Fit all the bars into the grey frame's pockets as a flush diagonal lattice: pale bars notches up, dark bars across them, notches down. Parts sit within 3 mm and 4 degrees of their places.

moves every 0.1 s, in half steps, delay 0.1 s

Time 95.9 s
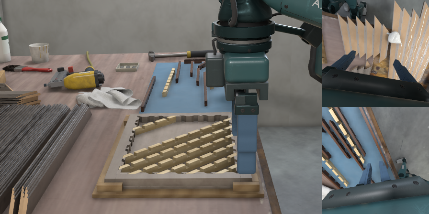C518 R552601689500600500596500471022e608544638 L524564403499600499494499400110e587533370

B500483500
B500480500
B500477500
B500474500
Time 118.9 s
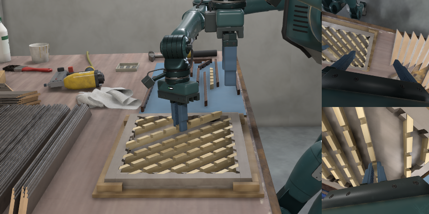C518 R509621577503600497434504575011e532552649 L530564495499600499494499400110e593533462

R500514500
R500510500
hold
hold
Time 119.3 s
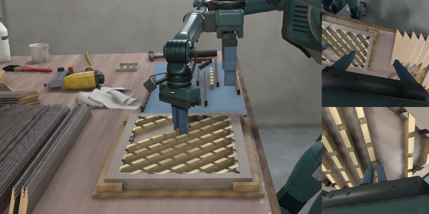C518 R509623577501600499434501575011e533553647 L530564495499600499494499400110e593533462

R500502500500500500510
R500502500500500500509
hold
R500500500
R500496500
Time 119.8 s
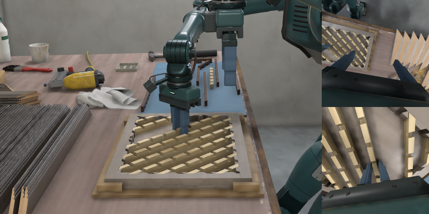C518 R509624577501600499434501575020e533553647 L530564495499600499494499400110e593533462

R500480500
R500462503
R505436524500498500500
R511422548500494500500
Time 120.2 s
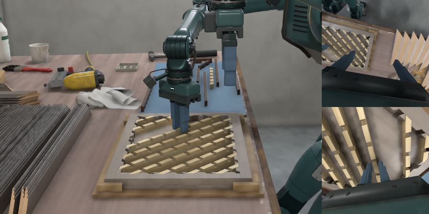C518 R509620577501600499434501575020e532551648 L530564495499600499494499400110e593533462

R515436582501490498500
R519464607503486500500
R522484620500484500500
R524496624501484498500
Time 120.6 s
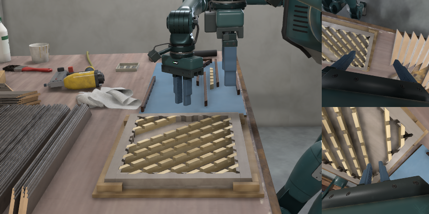C518 R512607594500600499429501570020e533543666 L530564495499600499494499400110e593533462

R523500625501484498500
R523500625501484498500e552492610
R523502625501484498500e561492604
R524502624501484498500e571494599
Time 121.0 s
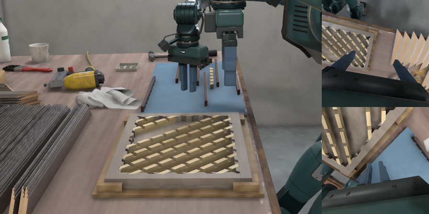C518 R517606620500600499421501561020e542541691 L530564495499600499494499400110e593533462

R524502624501484498500e580498593
R524500624503486500500e586500585
R523500625503486500500e595502580
R524502624501484498500e600500571
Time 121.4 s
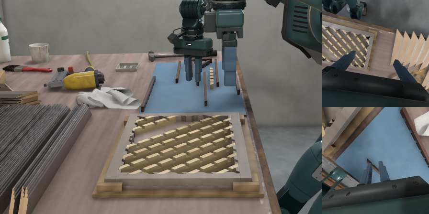C518 R522606647500600500415500552020e559541712 L530564495499600499494499400110e593533462

R524502624501484498500
R524500624501484498500
R524500624501484498500
R522500623500486500500
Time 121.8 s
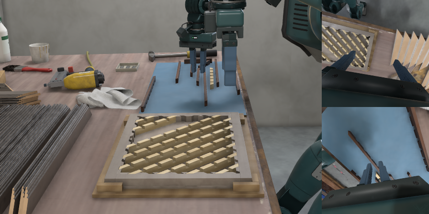C518 R527606674501600500409501541020e581541725 L530564495499600499494499400110e593533462

R525500622502486501500
R525500622503484500500
R522500623501484498500
R522500623500484500500
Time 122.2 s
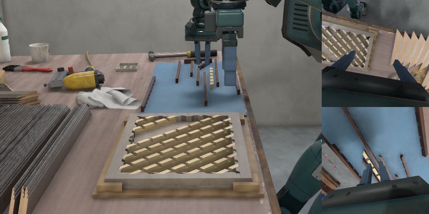C518 R532606701500600500405500531020e601542730 L530564495499600499494499400110e593533462

R524500621500484500500e549508502
R524500621501484498500e536508499
R524500621503484500500e526504499
R522500620502484501500e516500499
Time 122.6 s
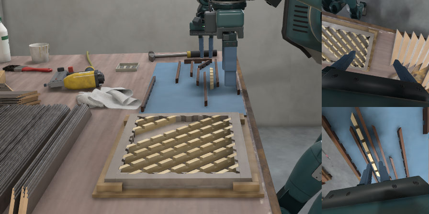C518 R537606728500600499402501519020e611543730 L530565495499600499494499400110e593533462

R521502609500486500500e504500501
R518504592501488498500e496500499
R512506564503492500500e493500500
R507508538502494501500e494500501
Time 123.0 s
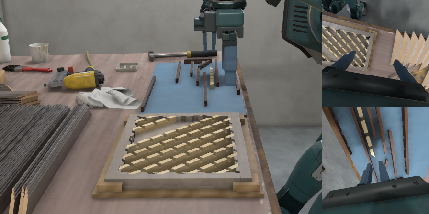C518 R541606752500600499400500509020e613543730 L530564495499600499494499400110e593533462

R502514517e496502499
R499520504
R498518499
R498514499
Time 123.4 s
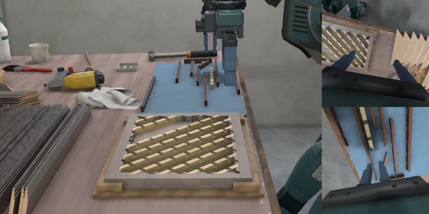C518 R542609757500600500400500507020e612544730 L530564495499600499494499400110e593533462

R500510500
R500506500
hold
hold
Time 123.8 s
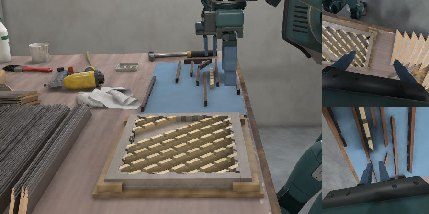C518 R542611757500600500400500507020e612544730 L530564495499600499494499400110e593533462

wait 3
R516508499
R531518499500502497500
R531528499
R518536499
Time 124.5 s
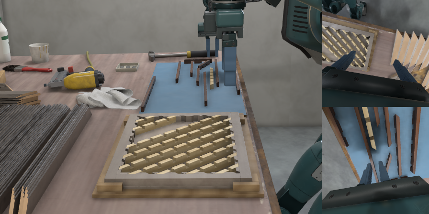C518 R545613757500600500400500507020e614544730 L530564495499600499494499400110e593533462

R507542500
R502542501
R500532500
R500520500
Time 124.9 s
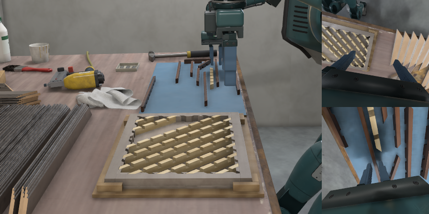C518 R548622757501600500400501508020e614544730 L530564495499600499494499400110e593533462

hold
R500502500
R500500500499500502480
hold
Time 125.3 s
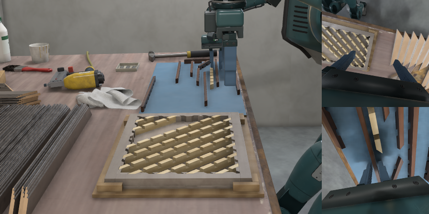C518 R548624757501600500400501508020e613544730 L530564495499600499494499400110e593533462

hold
hold
hold
hold
R503500500
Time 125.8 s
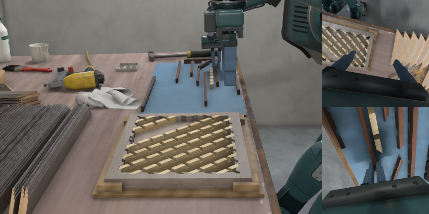C518 R548624756500600499400500508008e613544730 L530564495499600499494499400110e593533462

R508500499
R511500498
R514500498
R511500498
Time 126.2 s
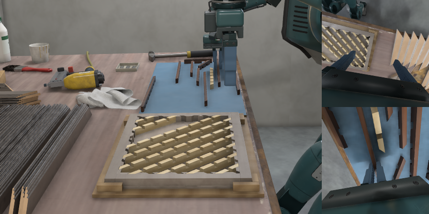C518 R549624756500600499400500508008e615544730 L530564495499600499494499400110e593533462

R510500500
hold
hold
hold
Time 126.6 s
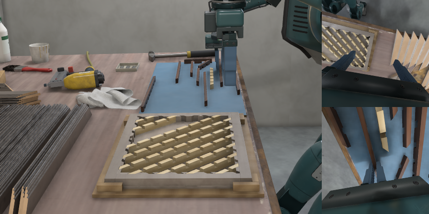C518 R551624756500600499400500508008e617544730 L530564495499600499494499400110e593533462

R498500499500500500510
R500500500500500500507
hold
R500500500
R500490500500500500504
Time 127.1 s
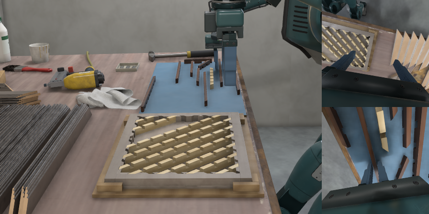C518 R551624756500600499400500508015e617544730 L530564495499600499494499400110e593533462

R500472500
R498448496500512500500
R495426486500532500500
R493428477500552500500
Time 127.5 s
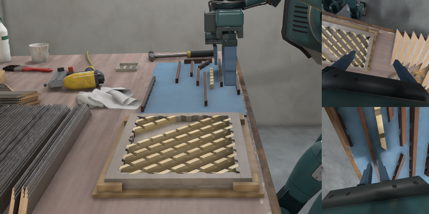C518 R551618756500600499401500511019e619543730 L530564495499600499494499400110e593533462

R492450471500568500500
R491474468500576500500
R490486467500578500500
R490494467500578500500
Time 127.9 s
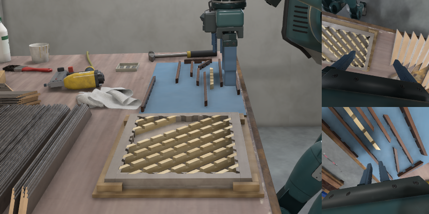C518 R549606749500600500421500561019e621542730 L530564495499600499494499400110e593533462

R488498466500578500500
R488500466500578500500e496504502
R491500466500578500500e496506502
R491498466500578500500e496502502
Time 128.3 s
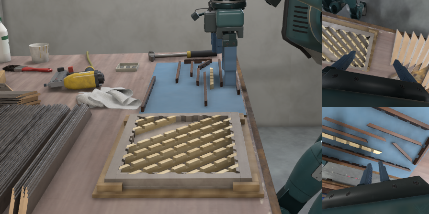C518 R547606743500600500461500592019e621542730 L530564495499600499494499400110e593533462

R490498467500580500500e493500502
R490502467500580500500e493500502
R490502467499578502500e493500502
R490500467500578503500e494500501
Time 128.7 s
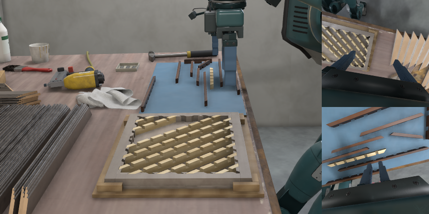C518 R545606734501600500526500596019e619543730 L530564495499600499494499400110e593533462

R490500467500578500500e492500501
R490500467500578500500e489502502
R490500467500578500500
R490500467499580502500
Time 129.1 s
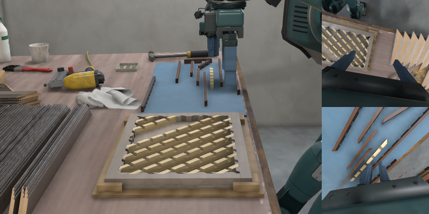C518 R543606728500600500570499571019e617543730 L530564495499600499494499400110e593533462

R490502467499580502500
R490502467500574500500
R492502471500566500500
R494504478500552500500
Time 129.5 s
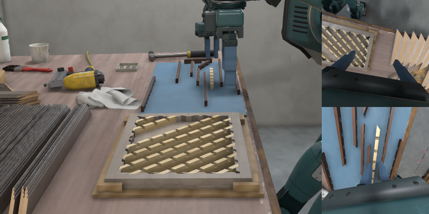C518 R541606721500600500598500520019e615543730 L530564495499600499494499400110e593533462

R495506486500534500500
R498510493500518500500
R500516497
R500520500
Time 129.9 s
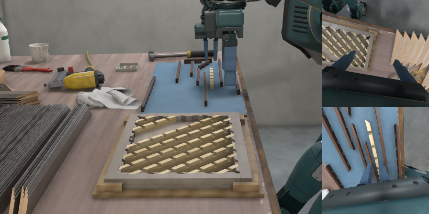C518 R540607717501600501600499492019e613543730 L530564495499600499494499400110e593533462

R500518500
R500512500
R500506500
R500504500
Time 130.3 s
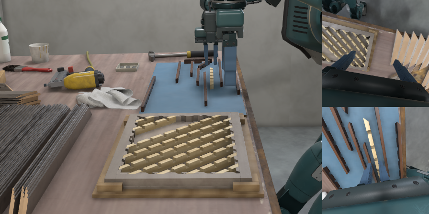C518 R540611717501600500600500492019e612543730 L530564495499600499494499400110e593533462

hold
hold
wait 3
R503508500497500500500
R506516499
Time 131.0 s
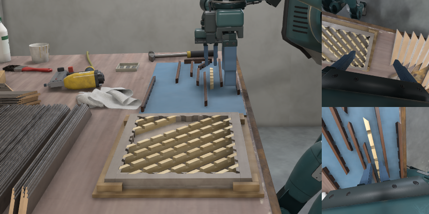C518 R540612717501600500600500492019e612543730 L530564495499600499494499400110e593533462

R504528501
R502538501
R500544500
R500542500
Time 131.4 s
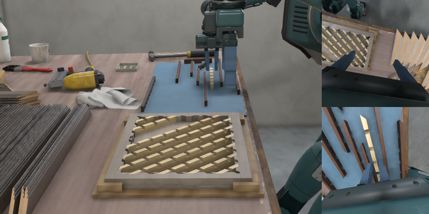C518 R541619717501600499600499492019e612544730 L530564495499600499494499400110e593533462

R500530500
R500518500
R500510500
R500504500500500500481
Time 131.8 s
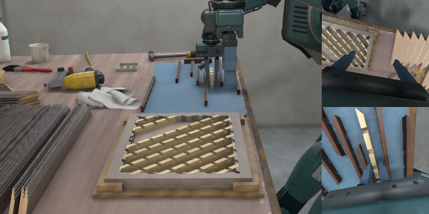C518 R541624717500600499600500492019e610545730 L530564495499600499494499400110e593533462

hold
hold
hold
R498496499
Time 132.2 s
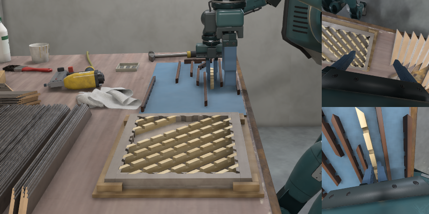C518 R541625717500600499600499492011e610545730 L530564495499600499494499400110e593533462

R498480499
R500460497500498500500
R495436481500490500500
R485422456499478502500
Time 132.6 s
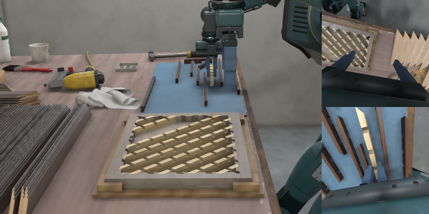C518 R540620717500600499600500492011e611544730 L530564495499600499494499400110e593533462

R474438422500460503500
R466464396500448503500
R461484383499442504500e425500496 Le499500502
R461496380498440503500
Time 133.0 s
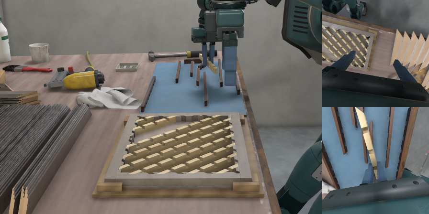C518 R535607701499600499598502520011e605544730 L530564495499600499494499400110e593533462

R460498381499440504500
R462502381496440505500
R461500380496440505500
R462498378496440505500
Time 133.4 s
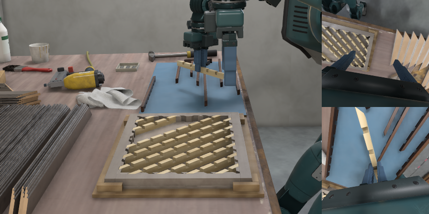C518 R527607675496600497579505561011e585545727 L530564495499600499494499400110e593533462

R462498378496440502500e400500449
R464500379496440502500e402498438
R461498380495440504500e408502430
R464498379495440504500e415508423
